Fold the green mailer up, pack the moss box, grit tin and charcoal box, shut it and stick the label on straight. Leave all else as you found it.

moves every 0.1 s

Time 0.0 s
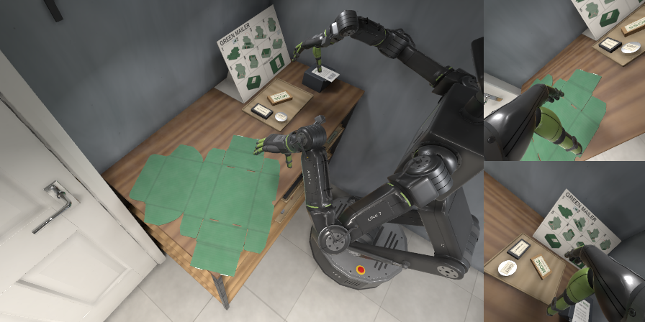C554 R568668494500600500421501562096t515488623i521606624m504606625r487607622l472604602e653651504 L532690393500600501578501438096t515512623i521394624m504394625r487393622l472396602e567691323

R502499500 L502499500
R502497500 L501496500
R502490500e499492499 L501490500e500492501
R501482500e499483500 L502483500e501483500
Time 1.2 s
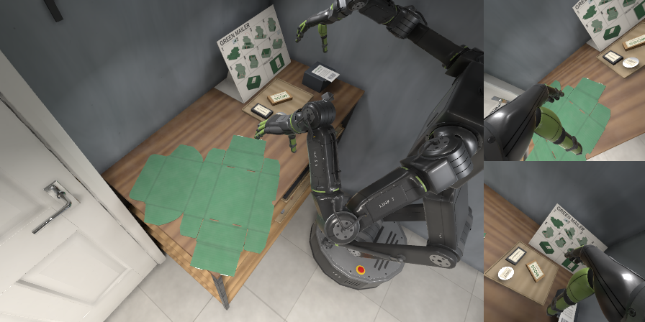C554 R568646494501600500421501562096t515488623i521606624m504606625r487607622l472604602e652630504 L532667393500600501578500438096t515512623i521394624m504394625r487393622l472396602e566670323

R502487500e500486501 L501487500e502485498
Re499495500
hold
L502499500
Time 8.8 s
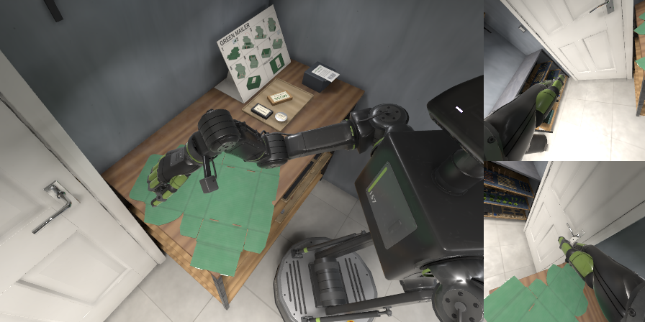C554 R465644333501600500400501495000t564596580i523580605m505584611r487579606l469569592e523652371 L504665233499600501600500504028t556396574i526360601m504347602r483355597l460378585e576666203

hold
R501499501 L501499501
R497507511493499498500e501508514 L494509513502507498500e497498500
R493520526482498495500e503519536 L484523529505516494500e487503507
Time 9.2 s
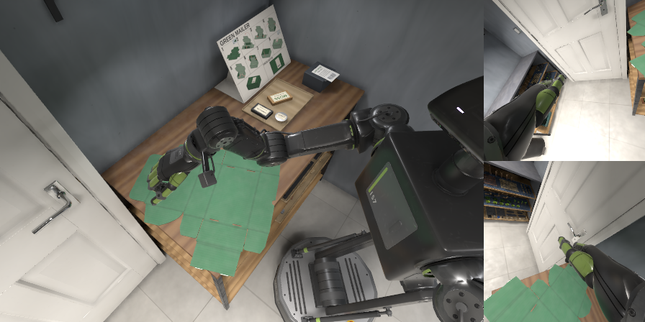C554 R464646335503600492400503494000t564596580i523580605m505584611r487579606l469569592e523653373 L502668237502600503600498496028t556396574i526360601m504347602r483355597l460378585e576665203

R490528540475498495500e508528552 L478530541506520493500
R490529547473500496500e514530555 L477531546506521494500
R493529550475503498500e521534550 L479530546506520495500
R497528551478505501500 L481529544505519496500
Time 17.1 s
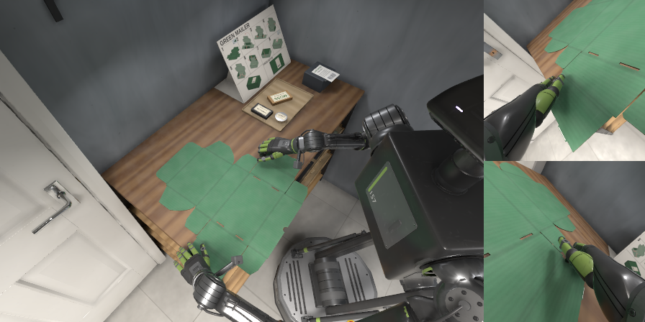C554 R533728416487599509409484538000t564596580i523580605m505584611r487579606l469569592e637695417 L473729309508600502564497423031t556396574i527354594m497347601r483355597l460377585e548687251

Li500507508m520503502
Li500505505m521502502
R501502502 L506498505i500508508m522502501
R497495505 L503488506m523501500
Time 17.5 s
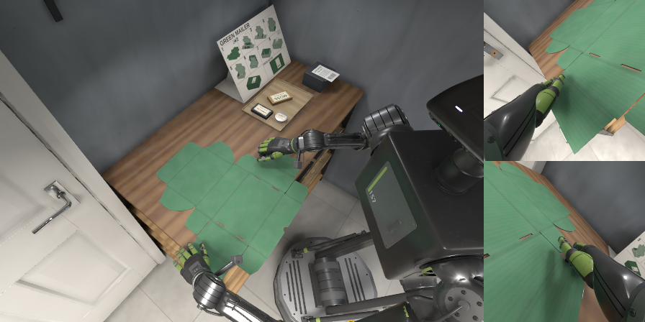C554 R533728416487599509409485538000t564596580i523580605m505583611r487579606l469569592e636695417 L472728309508600503564497424028t556396574i527358598m498349604r483355597l460377585e548687251

R493489508 L500479508i500503502m523500499
R491483509m500501500 L498474509i500499498m524499497
R491481508m500504499 L499477508i500494493m519498495
R490482508m500505499 L499489501i500494493m495498498
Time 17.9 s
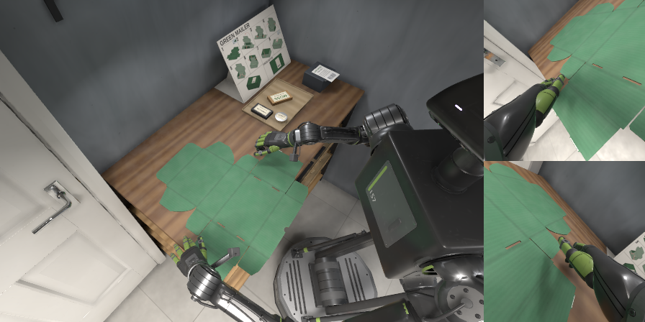C554 R530722420489599508409486538000t564596580i523580605m505581612r487579606l469569592e630695422 L471720312509600500561495421025t556396574i528363604m521349602r483355597l460378585e544683253

R480484505500500501500i500494495m500493494r500494495l500495495 L511498499501504501500i499494493m488498499
R466488503499500503500t499501500i500493495m500492494r500493495l500494495 L532502498503507502500m488499500
R456490501497500504500t497501499i500493496m500493495r500493496 L547503497504509503500m491499500
R454491501497499504500t497502499i500494497m500494496r500494497l501496498 L553503498504510503500m494500500
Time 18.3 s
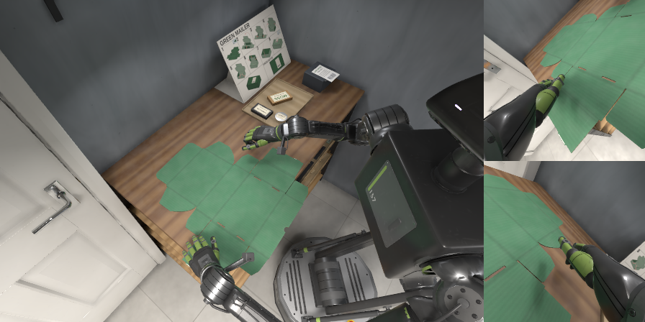C554 R515717421486599506409484539000t563596580i523574600m505574606r487572601l469563587e615698426 L483720311505600503554500416028t556396574i526360601m508346601r483355597l460378585e551688246

R454492501497499505500t497501499i500494496m500493496r500494496l501496498e457503505 L553503499504510502500
R454492501497500505500t495502499i500495497m500494496r500495497l500497498 L553503499505510502500
R453492502497500505500t503498501i500498500m500499500r500497500l500497499 L553503499505510502500
R454492501497500505500t505498501m500502502 L552504498504510503500
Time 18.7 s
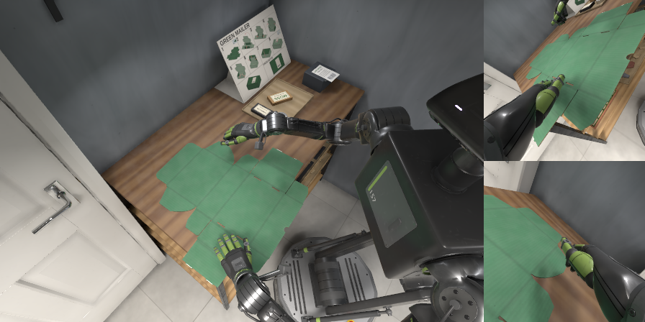C554 R494714422480598501410481539000t559598579i523567597m505568602r487565598l469559585e596699427 L505721311501600509541507409028t556396574i526360601m504347602r483355597l460377585e566695235

R454492501497500505500m500502502 L552504498504509503500
R454492500497499505500 L552503498505509502500
R453492500497499505500 L551504498505510502500
R454492501498500505500 L547506498504510503500
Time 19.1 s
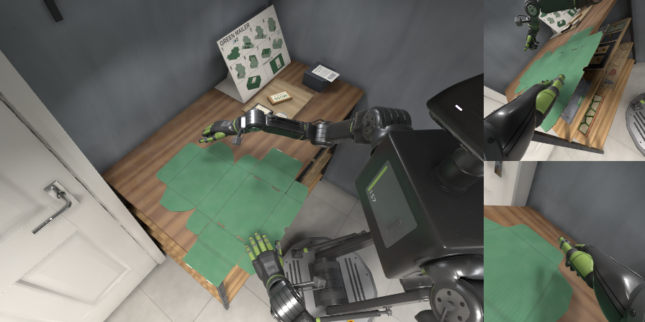C554 R473711423474596497411477539000t565596580i523568598m505570604r487565598l470558584e578698424 L527723310497599515527515405028t556396574i526360601m504347602r483355597l460378585e581697225

R453492501498500506500 L542510498503508502500
R454493501497500506500 L533514499
R454493501497500505500 L523517500501501500500
R453493500497500505500 L511516500
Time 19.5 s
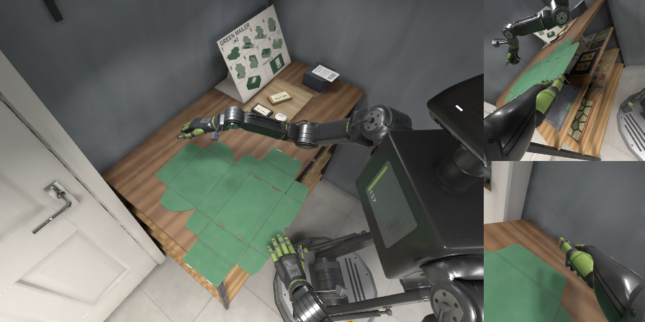C554 R452708424467594492413473541000t565596580i523568598m505570604r487565598l470558584e562693419 L541729310496598518520519404028t556396574i526360601m504347602r483355597l460377585e593696220

R453492500497500505500 L503512499
R453493500498500505500 L500508499
R464494500499500504500 L501507499m500501502
R484497499499500503500 L501507499m500501502
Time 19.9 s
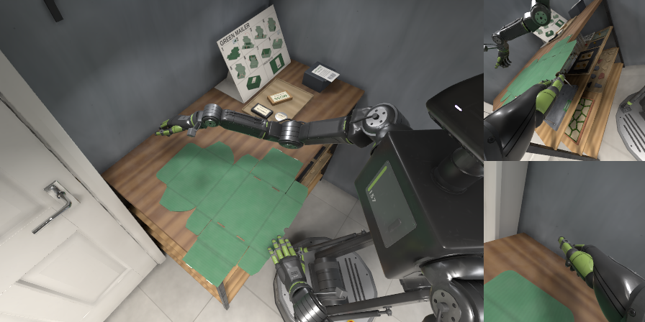C554 R433705424462592489414470542000t565596580i523568598m505570604r487565598l470558584e546684413 L542733310496598519520519404029t556396574i526360601m505346600r483355597l460378585e595697220

L502506499
L502506500
L501507499
L501507499
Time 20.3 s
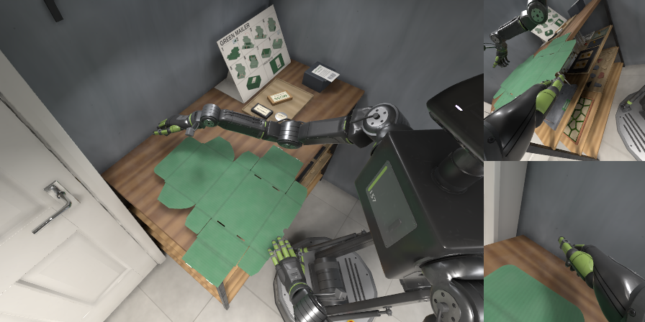C554 R432705424461591489415469542000t565596580i523568598m505570604r487565598l470558584e546684413 L542736310496598519520519404029t556396574i526360601m504345600r483354597l460378585e595697221

L501505499m500502503
hold
Lm501502502
L501500500m501503503
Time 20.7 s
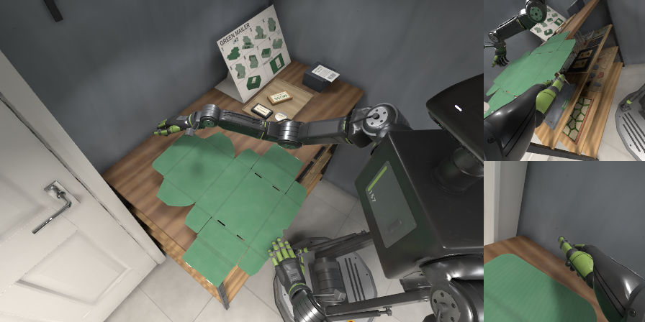C554 R432705424461591489415469542000t565596580i523568598m505570604r487565598l470558584e546684412 L542737310496598519520519404029t556396574i526360601m504346601r483354597l460378585e596697221

Lm501503503r500501501
Lm501501501
Lm500500499
Lm500499498
Lm500499498
R501499500 Lm500499497
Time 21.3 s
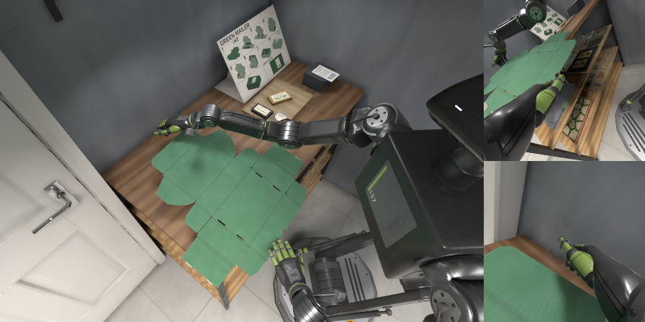C554 R432705424461591489415469542000t565596580i523568598m505570604r487565598l470558584e546684412 L542738310496598519520519404027t556396574i526359601m505349606r483355598l460377585e596697221

Lm500498496
Lm500498496
R501500499 Lm500497494
R500510496501499501500 Lm499496493
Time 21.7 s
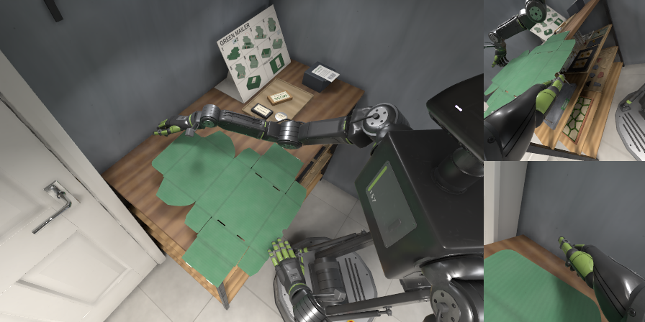C554 R432706424461591489415468542000t565596580i523568598m505570604r487565598l470558584e546684412 L542738310496598519520519404028t556396574i526359601m505347602r483355597l460378585e596697221

R500519493501498502500 Lm499496493
R504518493 Lm499497494
R509510493 Lm500501502
R515504490
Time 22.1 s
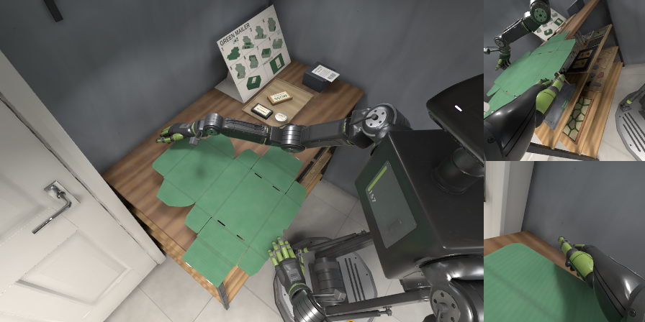C554 R434713421459591489415467540000t565596580i523568598m505570604r487565598l470558584e549688411 L542738310496598519520519404029t556396574i526359601m504344598r483354597l460378585e596697221

R518500488 Lm500502504
R519499488 Lm500502503r499501502
R518500488 Lr499502502
R515494490i499495498 Lr499501500
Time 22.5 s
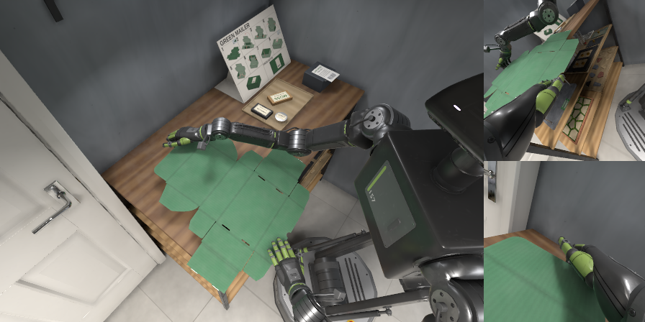C554 R441713416460591489415467540000t565596580i523569598m505570604r487565598l470558585e556693411 L542738310496598519520519404028t556396574i526359601m504346601r483356598l460377585e596697221

R507486495i499497499 Lm500501502
R502490498 L500497500m500500501r499500500
R500496500 L500494502500499500500
L500492503500498500500m500500499
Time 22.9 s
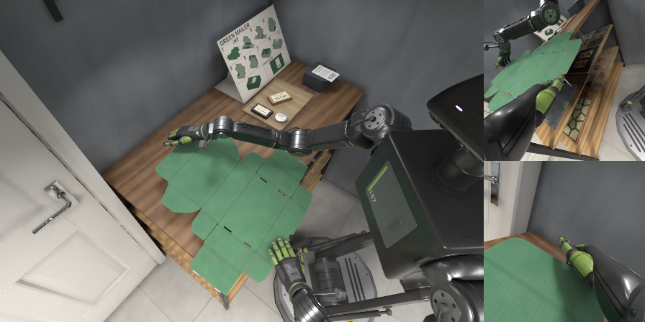C554 R442710415460591489415467540000t565596580i522567598m505570604r487565598l470558585e556694411 L542736310496598519521519404028t556396574i526359601m505346602r482356598l460377585e595697221

R501498500 L501492503500498500500m500501501
L502492503501498500500m499500500r500499500
Ri500501500 L502492503500498500500e502503504
L500492504500498500500e500504506
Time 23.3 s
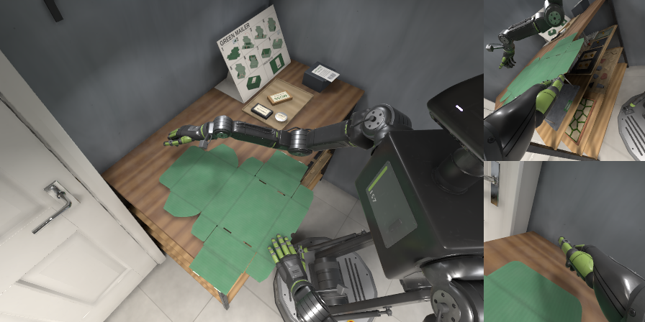C554 R442710415460591489415467540000t565596580i522567597m505570604r487565598l470558585e556694411 L542733312495598520524520405029t556396574i526359600m504346601r482355597l460377585e596698222

L496491505i500497496r501500500
L487488510m500501501
L480486515r500500499
L476489519
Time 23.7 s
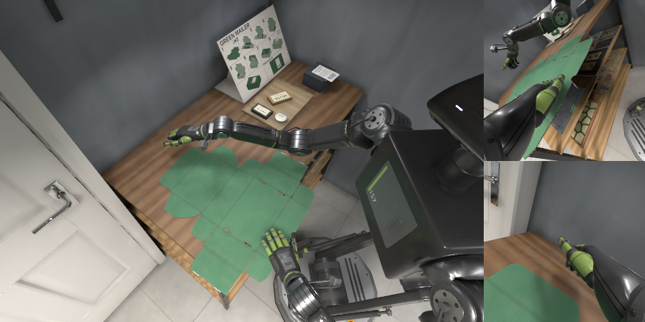C554 R442710415460591489415467540000t565596580i522567597m505570604r487565598l470558585e556694411 L535728317495598520525520405028t556396574i526359600m504347602r482355597l460377585e590700226

L474493521r499500500
L473496522
L472498522r500500501
L472500522
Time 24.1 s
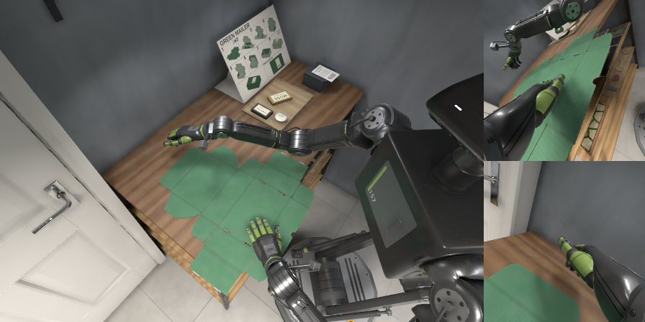C554 R442710415460591489415467540000t565596580i522567597m505570604r487565598l470558585e556694411 L523727327496598520525520405028t556396574i526359600m504347602r482355597l460378585e578702237

L474501520500499501500
L484505512r500499498
L494510504
L499513500
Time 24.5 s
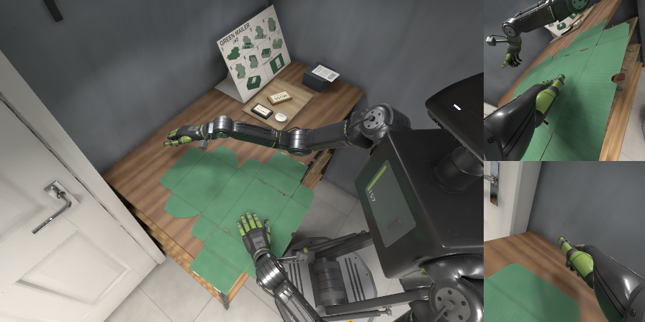C554 R442710415460591488415467540000t565596580i522567597m505570604r487565598l470558585e556694411 L516730332495598519525520405028t556396574i526359600m504347602r482356599l460377585e572703244

L500512500r500499498
L500508500
L501505499r500499498
Li501499497r500499498
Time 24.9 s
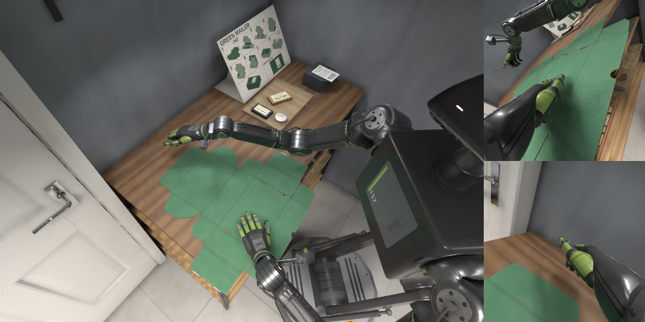C554 R442710415460591489415467540000t565596580i522567597m505570604r487565598l470558585e556694411 L516732332494597522525522406030t556396574i526358598m504345601r482356599l460377585e573703244

Lm500502502r500499498
Li501499497r500499497
L502506499i500498496r500499497
L502507499i500498496m500502503r499499497
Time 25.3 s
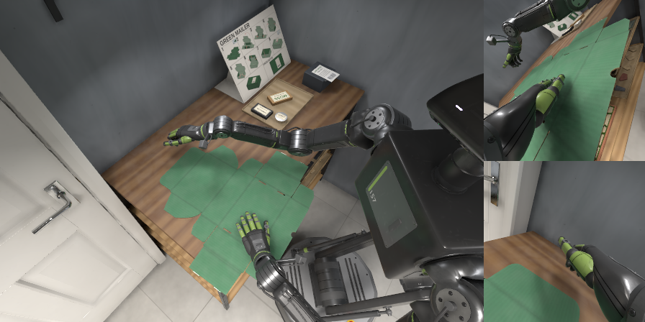C554 R442710415460591489415467540000t565596580i522567597m505570604r487565598l470558585e556694411 L516733332494597522525523406030t556396574i527357597m505345600r483355598l460378585e573703244

L502508499i500499496r499499497
Lm499504504r500503501
L502507499r499502499
L502507499i500500498m499506506r499501498
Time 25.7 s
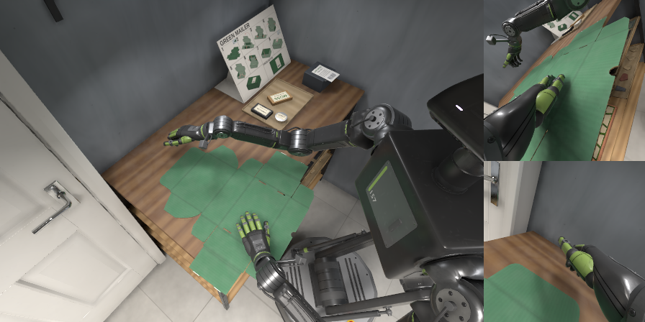C554 R442710415460591489415467540000t565596580i522567597m505570604r487565598l470558585e556694411 L516734332493597523525524406032t556396574i527355593m504343597r482354594l460378585e574704244

L502508498m499505506r499500500
L502508498i500501500m500507509
Li500501502m500508510r500501503
Lm499510511r500503504
Li500502503m499508510
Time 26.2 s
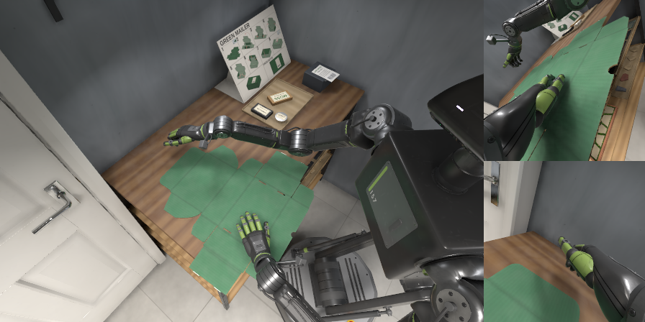C554 R442710415460591489415467540000t565596580i522567597m505570604r487565598l470558585e556694411 L516734332493597524525525406032t556396574i527355592m504343597r482353594l460378585e574704244

Li500502503m499510512r500503504
R500498500 L502505498i500502504m499511512r500503504
R497492502 L502497499i500502504
R493485505 L502488499i500502504m499511512r500503504
R492481506 L501481499m500510511
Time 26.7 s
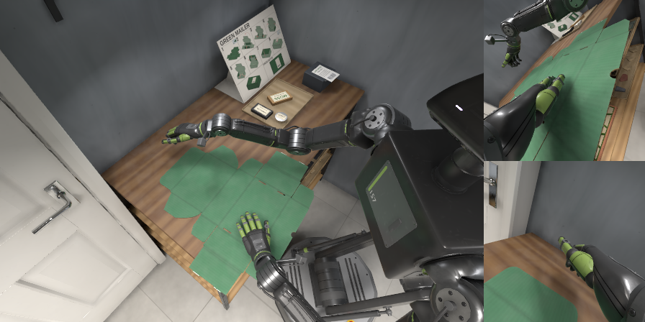C554 R440707416460591489415467540000t565596580i522567597m505570604r487565598l470558585e554692412 L516731332494597522525523406029t556396574i527357596m504348603r482356598l460378585e573703244

R493481504 L504479497m500508509r500500501
R493489498501499500500 L518484485498500499500m501500500r500499499
R494498493501498500500 L532490472498500499500i500499499m501494494
R497500493 L539494467
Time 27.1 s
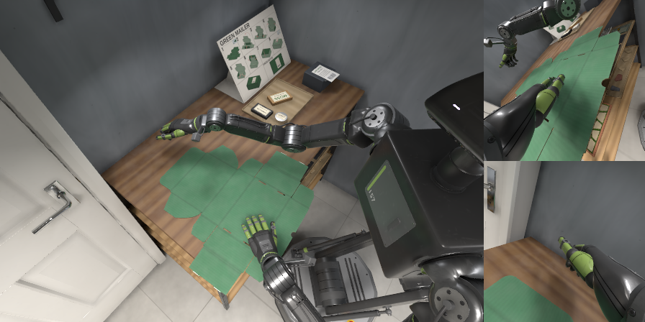C554 R436703416460591488414467539000t565596580i522567597m505570604r487565598l470558585e550689412 L523725326495598519525519405027t556396574i527357597m504352608r482356598l460377585e576702237

R500499497 L540495466499499499500m500495494
L539497468498499498500
L536499472
L533504477499500499500e532489476
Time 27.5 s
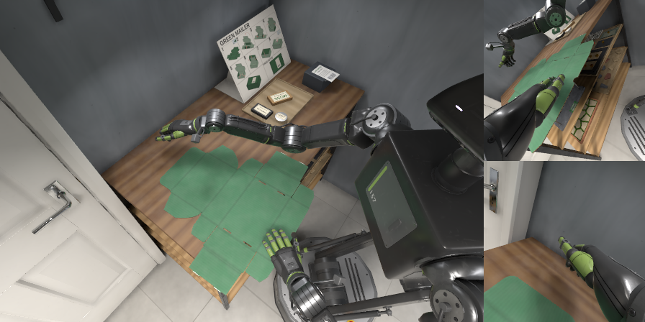C554 R436703416460591488414467538000t565596580i522567597m505570604r487565598l470558585e550688411 L540724312496599517527517405030t556396574i527356596m505347602r482356597l460377585e591697222

L530508482
L520513490
L510515497
L504513500
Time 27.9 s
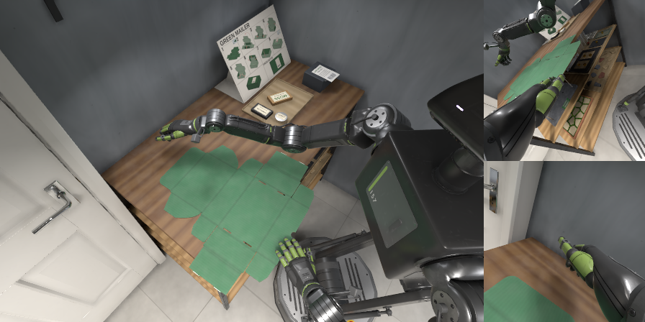C554 R436703416460591488414467538000t565596580i522567597m505570604r487565598l470558585e550688411 L548729307496599516527517405030t556396574i527356596m504347602r482356597l460377585e600695217

L501510500
L501507499m500500501
L502506499
L502506499
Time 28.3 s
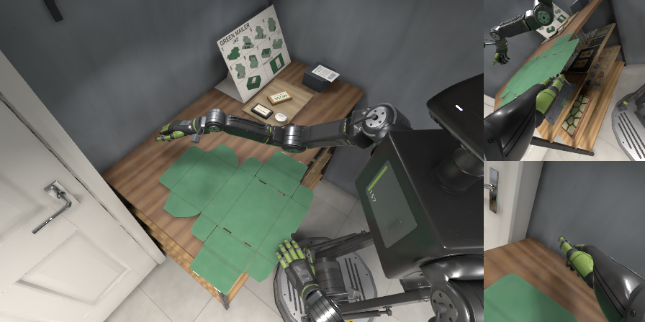C554 R436703416460591488414467538000t565596580i522567597m505570604r487565598l470558585e550688411 L548733307496599516527517405030t556396574i527356596m505346601r482356597l460377585e602695217

L501507500m499500500
L501507500m500500499
L501506499
L501506499m501501501
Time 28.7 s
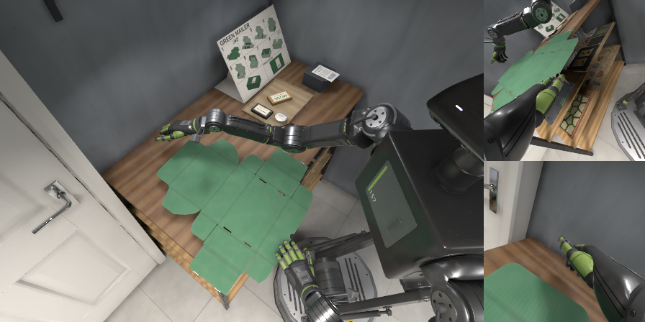C554 R436703416460591488414467538000t565596580i522567597m505570604r487565598l470558585e550688411 L549736307496599517527517405031t556396574i527356596m504345600r482355597l460377585e602695218

L501506499m500502503r500501502
hold
Lm500503504r501501501
Lm500502502
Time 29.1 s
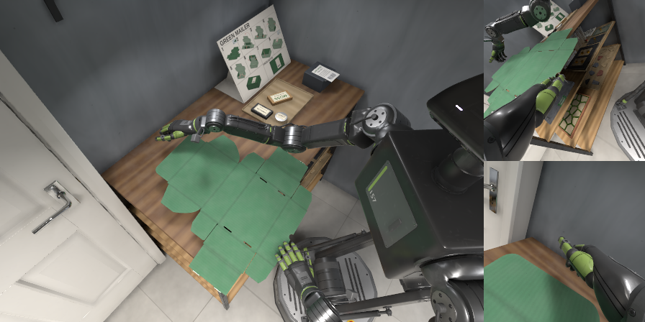C554 R436703416460591488414467538000t565596580i522567597m505570604r487565598l470558585e550688411 L549738307496599516527517405030t556396574i527356596m504346601r482355598l460377585e603695218

hold
hold
Lm501502502r500499500
L500500500
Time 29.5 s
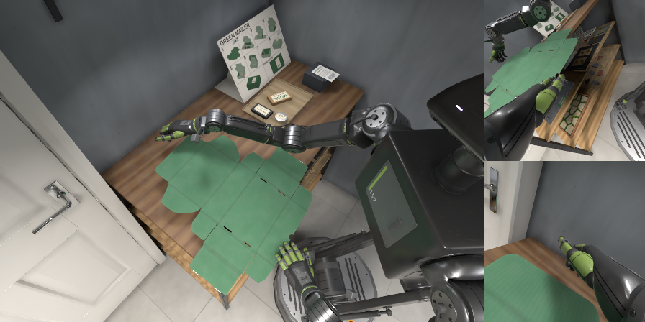C554 R436703416460591488414467538000t565596580i522567597m505570604r487565598l470558585e550688411 L549738307496599516527517405030t556396574i527356596m504346601r483355597l460377585e603695218

L500501500
Lm500502502r499499499
Lr499499498
hold
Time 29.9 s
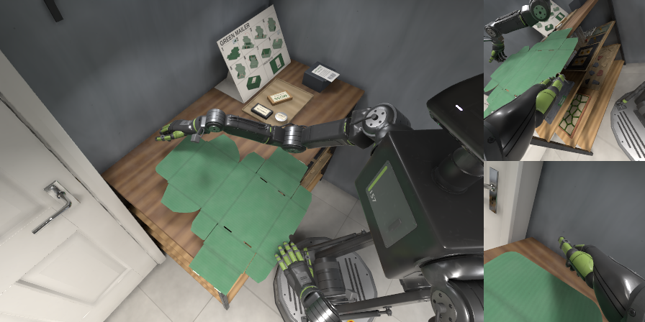C554 R436703416460591488414467538000t565596580i522567597m505570604r487565598l470558585e550688411 L548738307496599516527517405030t556396574i527356596m505347602r482354597l460377585e603695218

Lm499502502
R499506500 Lr501500500
R497520502 Lm499502503r500499498
R498527501
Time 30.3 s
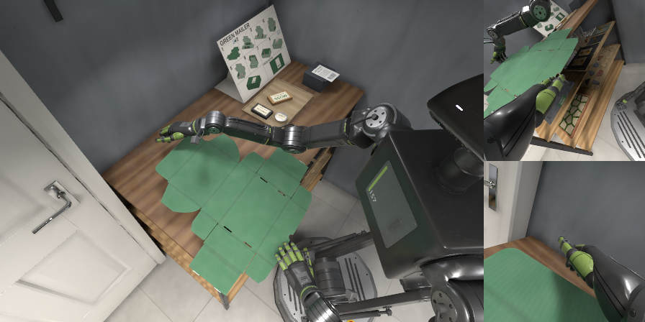C554 R435707416460591489414467538000t565596580i522567597m505570604r487565598l470558585e550689411 L548738307496599516527517405029t556396574i527356596m504348603r483356600l460377585e603695218

R502522498 Lm500501501
R507514496
R512506493 Lm500500499
R515502491 Lr500497496
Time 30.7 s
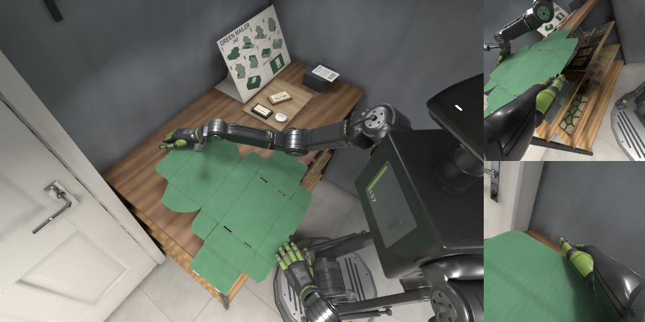C554 R438715415460591488414467538000t565596580i522567597m505570604r487565598l470558585e553692409 L548738307496599516527517405029t556396574i527356596m504348603r483357600l460377585e603695218

R517500489 Lm500500501r500497495
R517499489 Lm500501501r499497495
R516498489 Lm500499500r499497494
R513495492 Lr499496493
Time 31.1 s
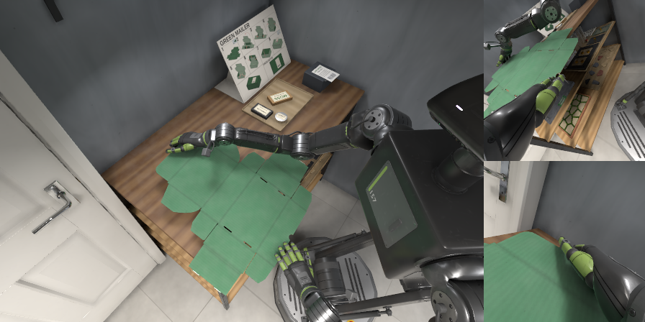C554 R445714410460591489414466538000t565596580i522567597m505570604r487565598l470558585e559697409 L548738307496599516527517405030t556396574i527356596m504347603r482356599l460377585e603695218

R507490495 Lr499496492
R503488498i501500500 L500497500r500497495
L500494500m500500499r500500499
L500492500501500501500m500498498r500502504
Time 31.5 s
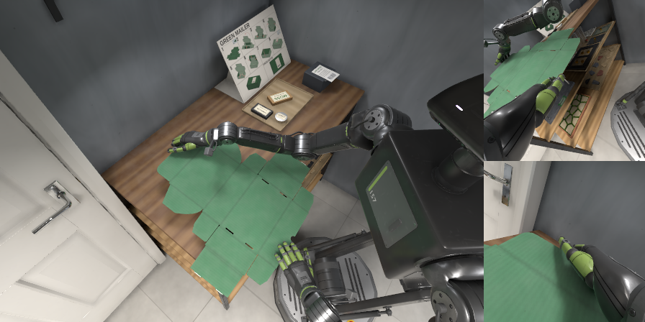C554 R446711409460591488414467538000t565596580i523567598m505570604r487565598l470558585e560697409 L548737307497599516527517405030t556396574i527356596m505347603r482353593l460377585e602695218

L501492500
L501492501501499501500m500498498
L500492501501499501500m500498497r500500499
L501492500501500501500m500499498
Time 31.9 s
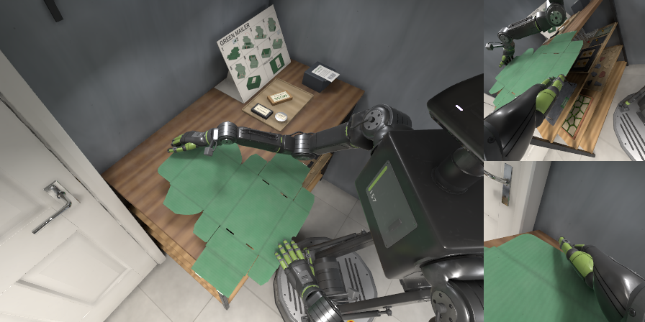C554 R446711409460591488414467538000t565596580i523567598m505570604r487565598l470558585e560697409 L548734308495598518528519406030t556396574i527356596m505346601r482355598l460377585e602695217

L501492500501500501500m500501500
L496490503501500500500r500499498
L488487508501500500500m500501501
L481486514
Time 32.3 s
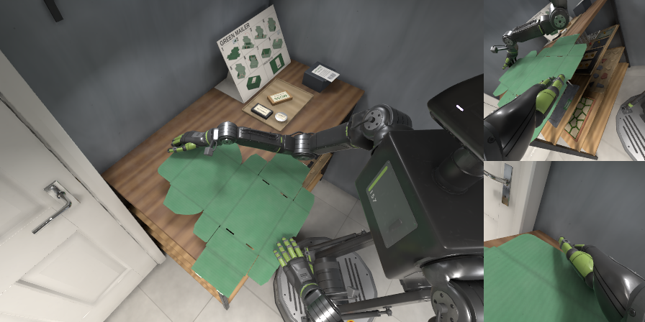C554 R446711409460591488414467538000t565596580i523567598m505570604r487565598l470558585e560697409 L546730309494598519527520406030t556396574i527356596m505347601r482357600l460377585e600695218

L477489518
L474493520r500497497
L472496520
L472498520r500497496
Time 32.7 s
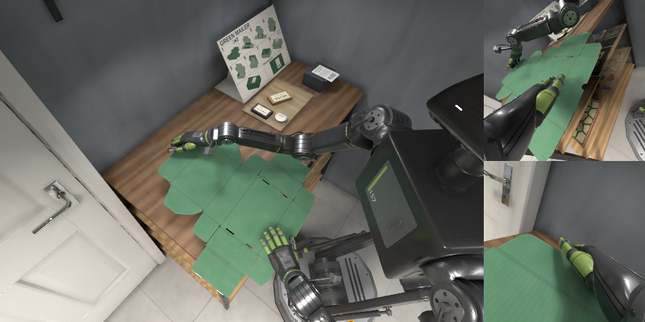C554 R446711409460591488414467538000t565596580i523567598m505570604r487565598l470558585e560697409 L534727317495598519527520406030t556396574i527356596m505347602r482355598l460377585e587700228

L473499521r500498497
L473500521500500501500r500500499
L473500520r500501501
L479503515
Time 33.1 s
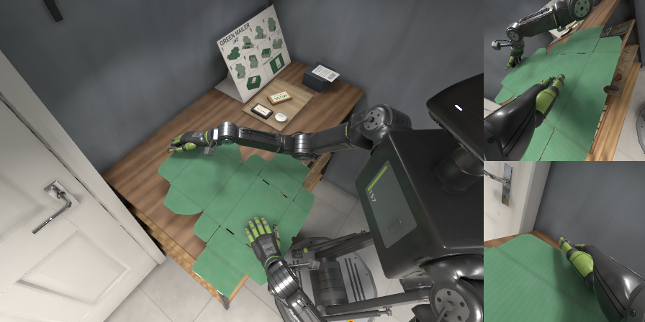C554 R446711409460591488414467538000t565596580i523567598m505570604r487565598l470558585e560697409 L522727327495598519527520406030t556396574i527356596m505347602r482355597l460377585e576702238

L490508507
L498511501
L500512499m500501501
Ri499500500 L500511500m500501502
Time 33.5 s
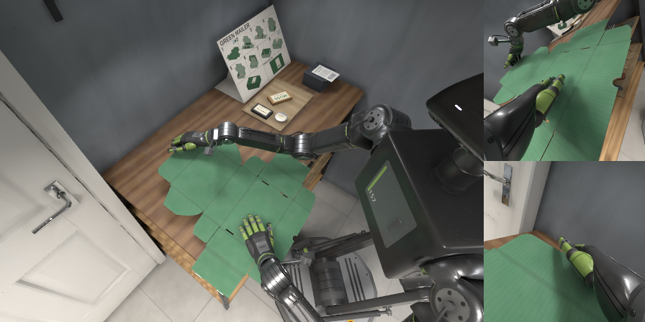C554 R446711409460591488414467538000t565596580i523567598m505570604r487565598l470558585e560697409 L518731329494598520527521406031t556396574i527356596m505345599r482354597l460377585e575703241

Lm499501502
Lm499503503
Li500501501
Lm499504505r500502502
